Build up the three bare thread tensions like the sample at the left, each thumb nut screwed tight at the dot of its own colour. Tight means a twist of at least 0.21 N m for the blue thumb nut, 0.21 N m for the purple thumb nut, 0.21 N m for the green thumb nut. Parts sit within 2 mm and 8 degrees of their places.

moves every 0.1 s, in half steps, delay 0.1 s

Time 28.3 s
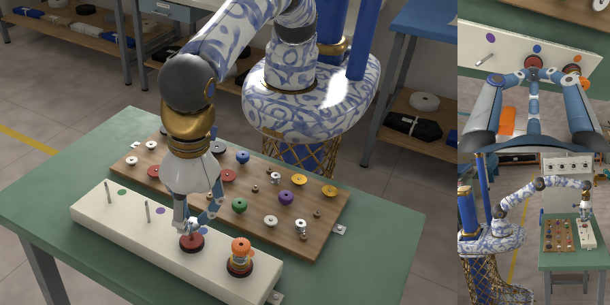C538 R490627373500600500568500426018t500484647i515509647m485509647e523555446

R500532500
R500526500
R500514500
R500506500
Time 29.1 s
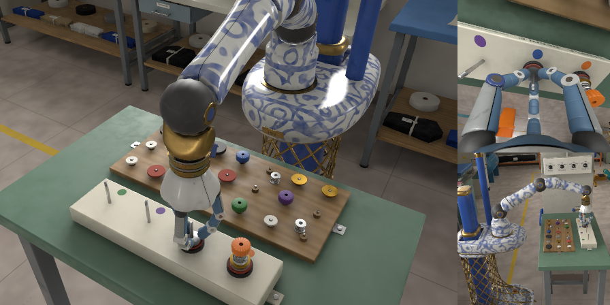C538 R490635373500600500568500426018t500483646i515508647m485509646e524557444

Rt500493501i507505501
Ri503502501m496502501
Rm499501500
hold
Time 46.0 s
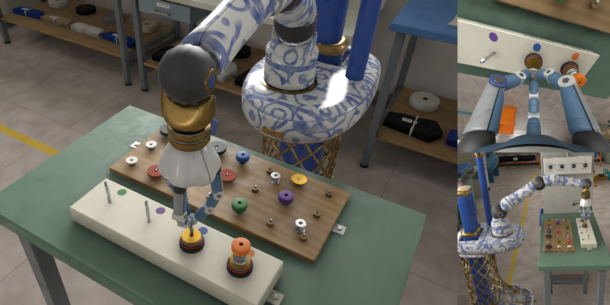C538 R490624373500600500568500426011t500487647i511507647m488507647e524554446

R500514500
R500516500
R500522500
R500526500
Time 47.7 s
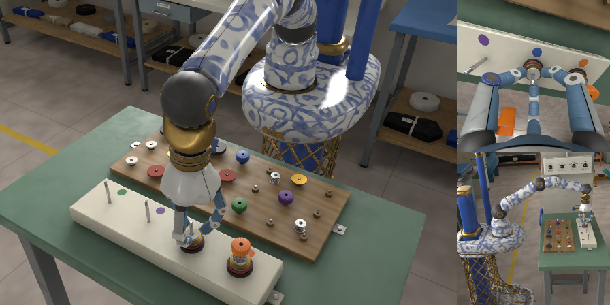C538 R490633373500600500567500426028t500478647i519511647m481511646e524556445

R500486500t500499500i501501500m499500500
R500470500500502500500
R508452503500506500500
R523444507500512500500
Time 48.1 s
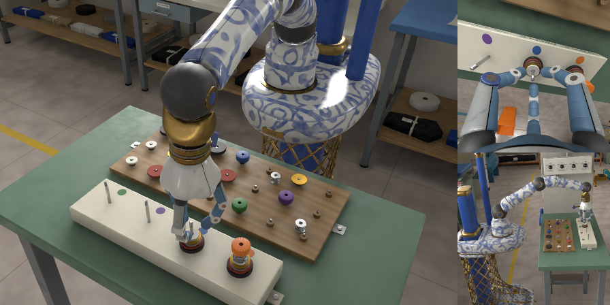C538 R490628373500600500567500425029t500477647i520511646m481511646e524555445

R552454515500518500500
R578474525500522500500e559444525
R593492529500524500500e566446528
R595504528502524499500e562456528
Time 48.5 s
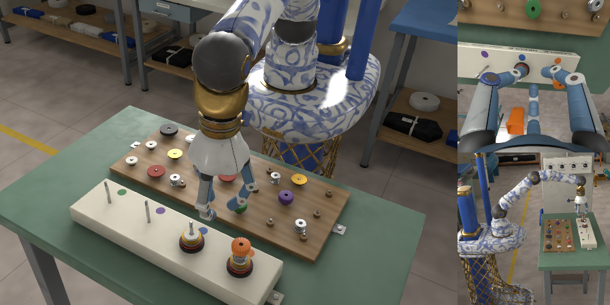C538 R503620377500600499555500417030t500477647i520511647m480511646e532546450

R593514529502524499500
R593522529500524500500
R592526527499524498500
R587532525499524498500
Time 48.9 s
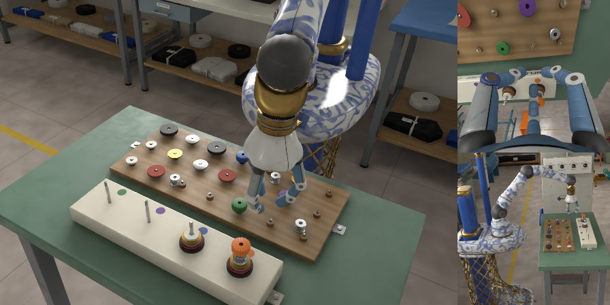C538 R524624383500600500539500408030t500477647i520511647m480511646e545537456

R572538521502524499500
R554540516502522499500
R531536510500516500500
R513524505500512500500
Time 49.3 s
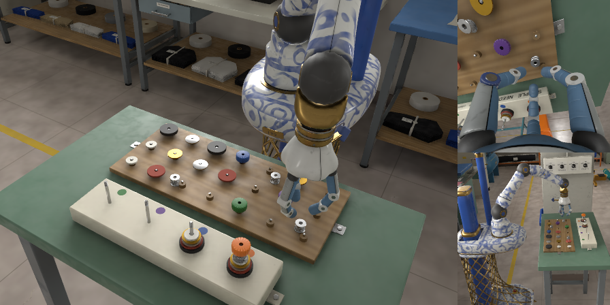C538 R538633388500600500523500403030t500477647i520511647m480511646e553535459

R504512503
hold
hold
hold
hold
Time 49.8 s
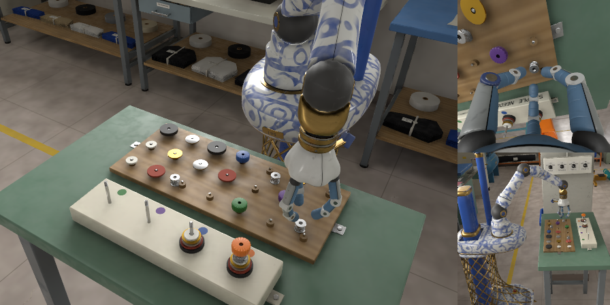C538 R539635388500600500519500402030t500477647i520511647m480511646e554535459

R499510498
R502522499
R502530499
R500532500
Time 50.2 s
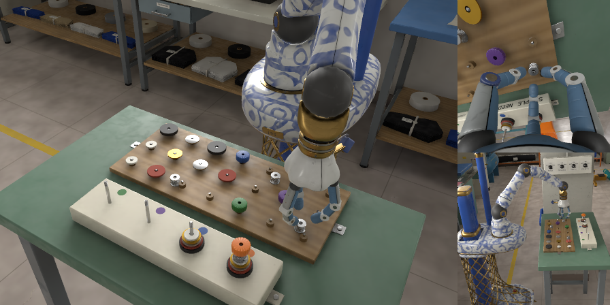C538 R539638388500600500519500402030t500477647i520511647m480511646e554536458

R498526501
R498520501t500501500
R500514500t500504498i495497498m504498498
R500508500t500501500i499499500m501500500
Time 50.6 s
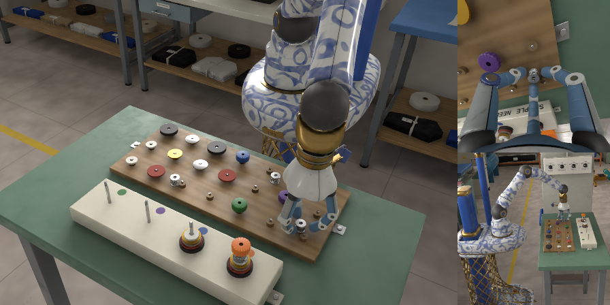C538 R539644388500600500519500402029t500478647i520511646m481511646e554538455

R500502500t500502499i497498499m503498499
Rt500504499i496498498m504497498
Rt500501501i499500501m500500501
Rt500502501i498499501m501500501
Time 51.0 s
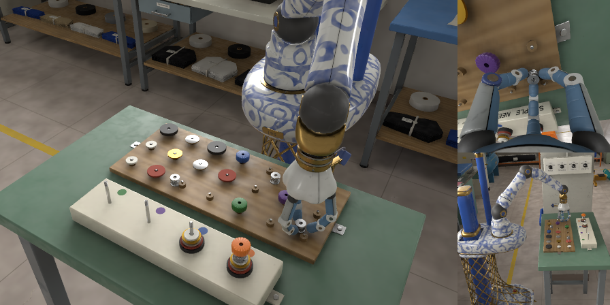C538 R539644388500600500519500402020t500482645i515509645m484509645e554539455

Rt500503501m501500502
Rt500505500i497498500m503498500
Rt500505500i496498500m504498500
Rt500501499i499499499m501499499
Rt500504498i495497497m505497497
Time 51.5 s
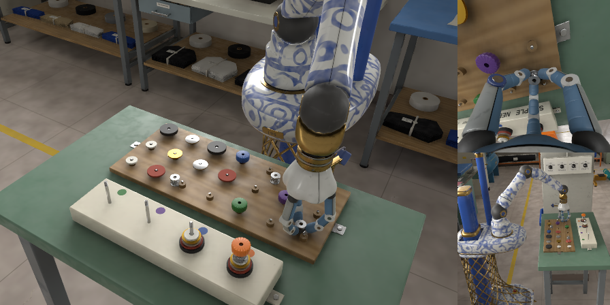C538 R539644388500600500519500402017t500485647i514509647m485509647e554539455

Rt500505497i494496496m507496496
Ri495497497m506496497
hold
Rt500504498
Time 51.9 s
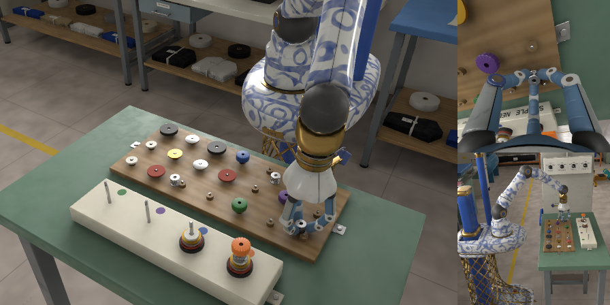C538 R539644388500600500519500402016t500485646i514508646m485509646e554539455

hold
hold
R500486500
R498470501
R493446499
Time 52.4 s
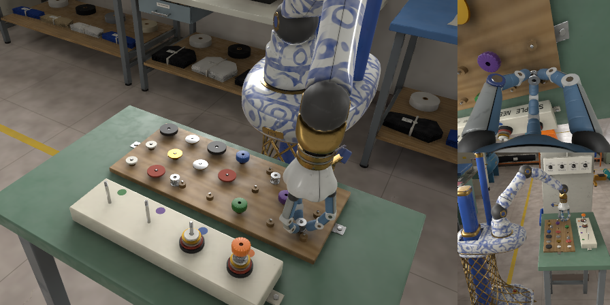C538 R539642388500600500519500402016t500485646i514508646m485508646e554538455

R482428495e496480520
R458426487e485488511
R436436482e472500498
R418452477
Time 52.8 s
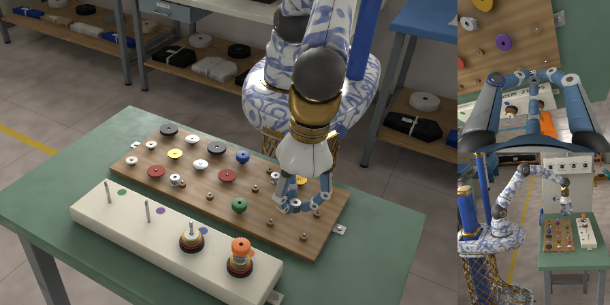C538 R532628386500600500519500402016t500485646i514508646m485508646e552535459

R411464476
R408476473
R407486471
R405494472
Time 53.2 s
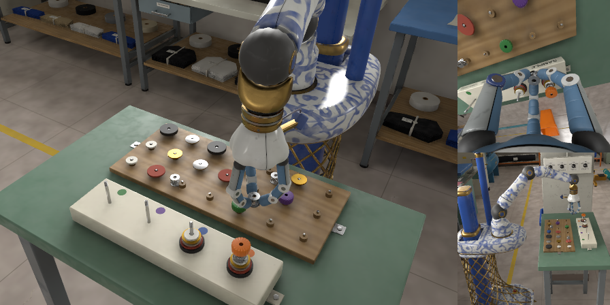C538 R513620380500600500519500402016t500485646i514508646m485508646e543539455

R408498475
R418504477
R433510481
R456512487
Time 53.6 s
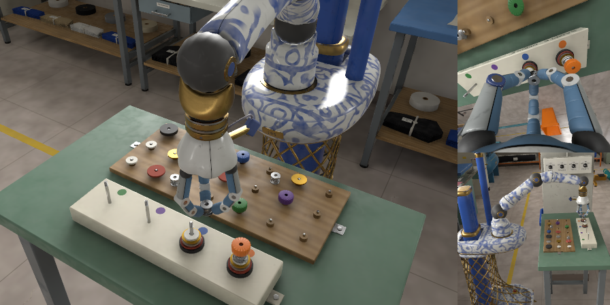C538 R494621374500600500519500402016t500485646i514508646m485508646e531549448

R477512493
R492508497
Ri495498498
hold
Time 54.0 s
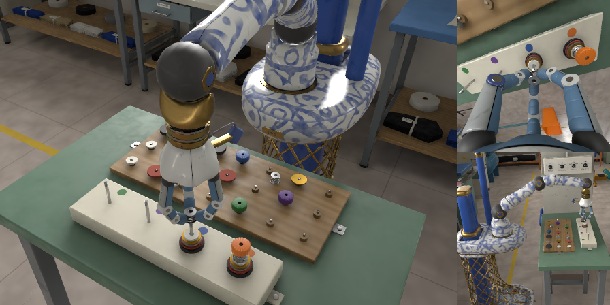C538 R489623373500600500519500402016t500485646i514508646m485508646e526555445

R500498500
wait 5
R501500502
R499500503
R499502503
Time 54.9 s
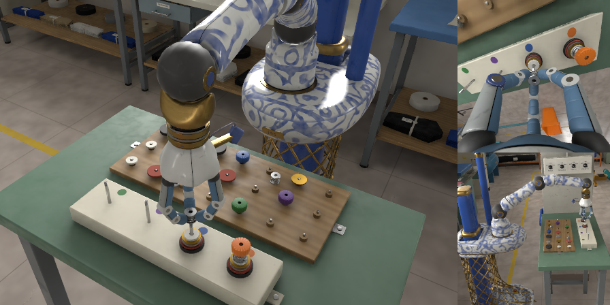C538 R489623373500600500519500402016t500485646i514508646m485508646e526554445

R499506503
R501508502
R500508500
R500508500
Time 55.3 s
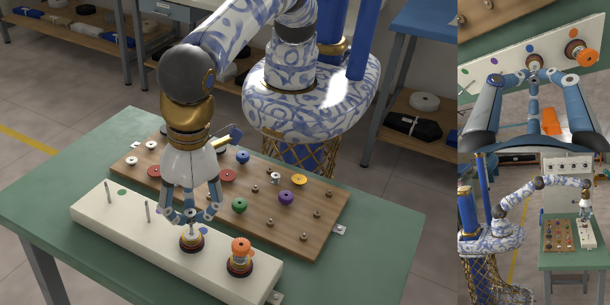C538 R489624373500600500519500402016t500485646i514508646m485508646e526554446

R500506500
R500506500
R500508500
R500512500
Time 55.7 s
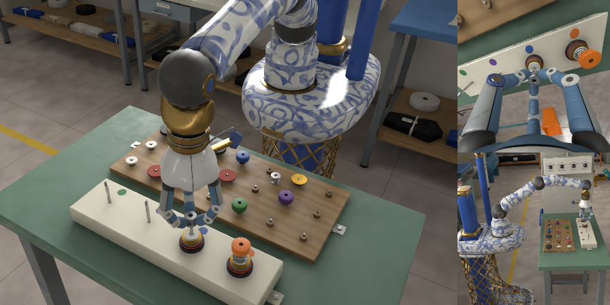C538 R489626373500600500519500402016t500485646i514508646m485508646e526555445

R501510502
R501506502
hold
R498500501
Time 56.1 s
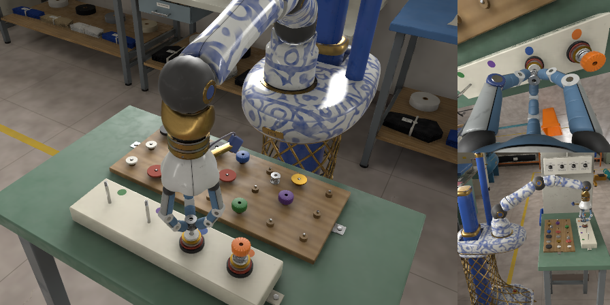C538 R489628373500600500519500402016t500485646i514508646m485508646e526555445

R497502499
R499502498
hold
R502500499
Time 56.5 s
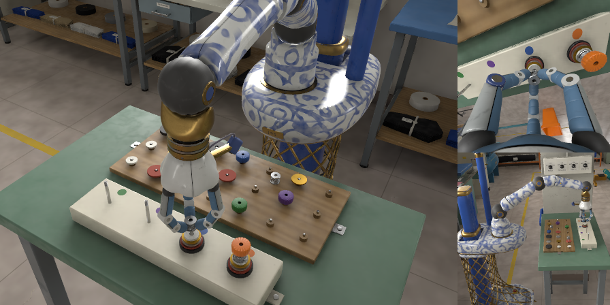C538 R489628373500600500519500402016t500485646i514508646m485508646e526555445

R502504499
R501508502
R501510502
R500510500
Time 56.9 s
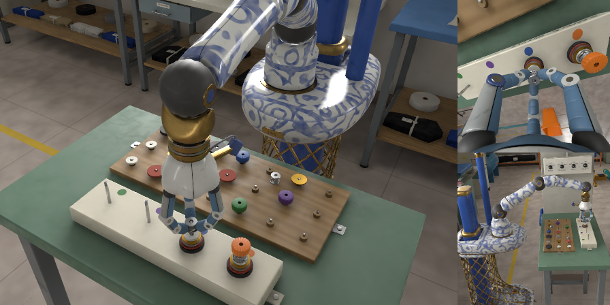C538 R489629373500600500519500402016t500485646i514508646m485508646e526555445

R498512501
R498510501
R500506500
Rt500503499i497499499m504498499
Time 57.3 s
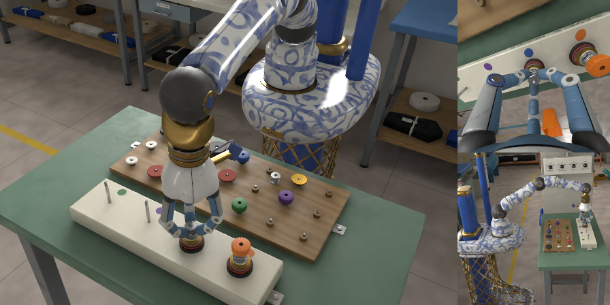C538 R489631373500600500519500402016t500485646i514508646m485508646e526556445

Rt500501500i499500500m501499500
Rt500499500i501500500m499500500
Rt500498500i501501500m499501500
Ri502501499m498501499
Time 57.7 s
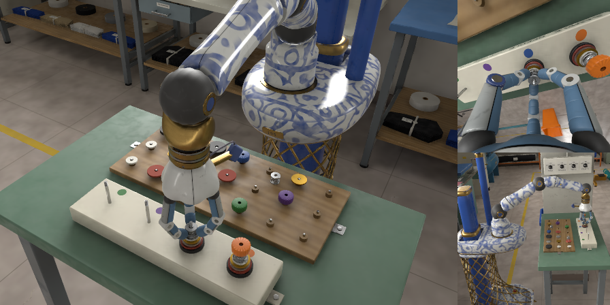C538 R489632373500600500519500402018t500484647i514509646m485509647e526556444

Rt500498500i502501500
Rt500498500
Rt500498500m499500501
Rt500498500i501501501m499500501
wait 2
R500486500t500496500i504502500m497502500
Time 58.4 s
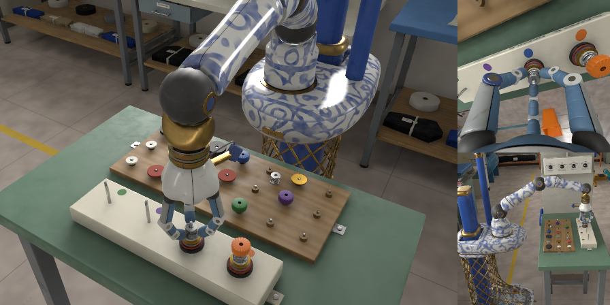C538 R489632373500600500519500402025t500480647i517510647m482510647e526556444

R502470504500496500500t500493500i507503500m494504500
R505452515500480500500i506503500
R510444531502462499500
R521458559502442499500e526428545
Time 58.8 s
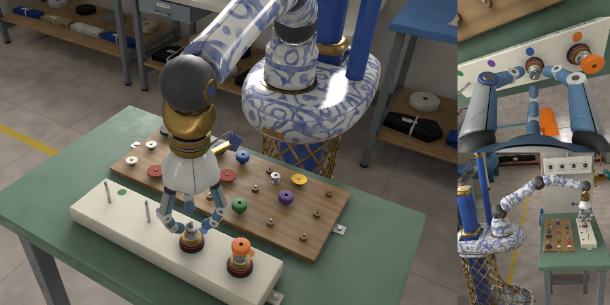C538 R490626375500600500525500403036t500474647i522513647m477513647e527552446

R530480583500430500500
R536496596500424500500
R537506597502422499500
R537514597504422498500
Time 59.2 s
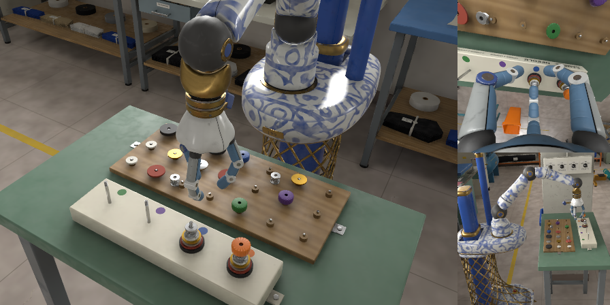C538 R496620391500600499568499427039t500473647i524514647m476514647e532535460

R537516597503424501500
R536516596503424501500
R536518596504424498500
R536522594504422498500
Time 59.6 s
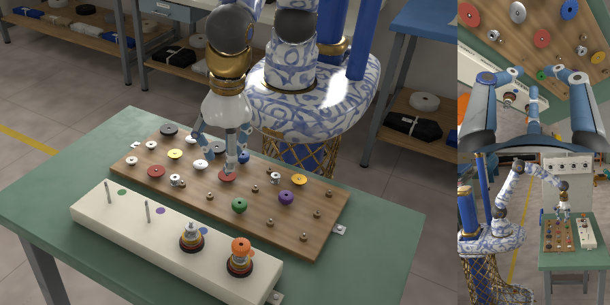C538 R504624412499600499597500477039t500473647i524514647m476514647e534522477

R535526592502422499500
R530532581502424499500
R523534562502428499500
R514530538502442499500
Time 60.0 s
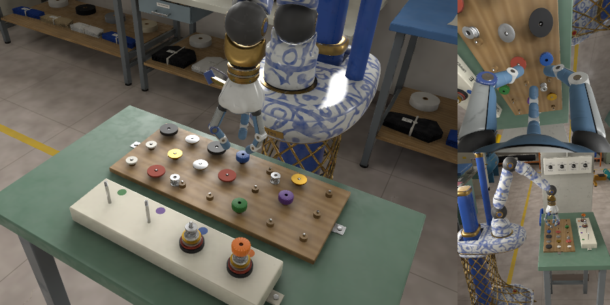C538 R511630432500600499594500535039t500473647i524514647m476514647e536517490

R506524517502462499500
R503514505502482499500
hold
R500498500500500500500
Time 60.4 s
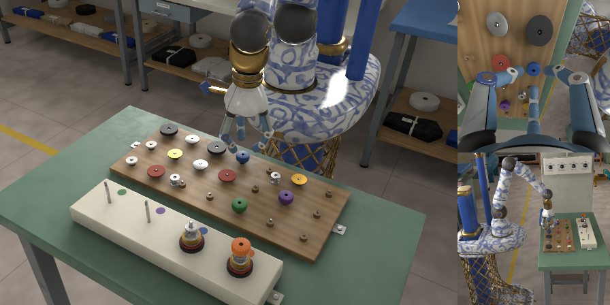C538 R513635437500600500578500562039t500473647i524514647m476514647e535516491

hold
hold
R500500500
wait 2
R500510500
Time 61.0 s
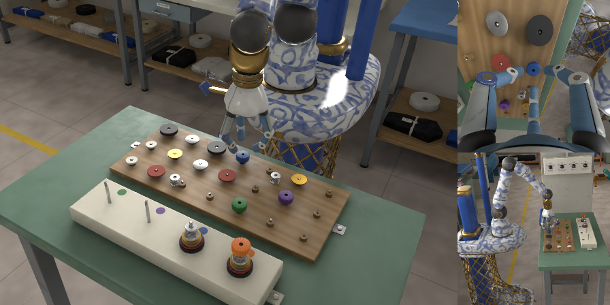C538 R513635437500600500578500562039t500473647i524514647m476514647e535516491

R500520500
R500526500
R500526500
R500522500
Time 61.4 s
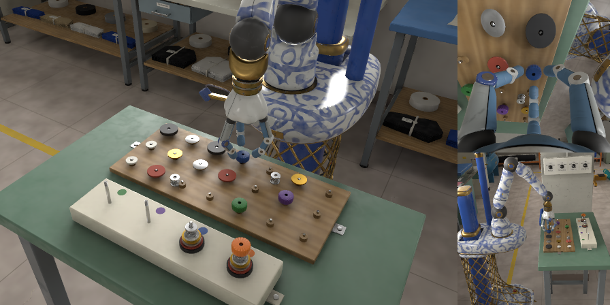C538 R513640437500600500578500562039t500473647i524514647m476514647e534517489

R500518500i499500500m501500500e502506486
R498512501t500504499i495497498m505497498e504504489
R500506500t500501500i499499500m501499500
Rt500503499i496498499m504498499
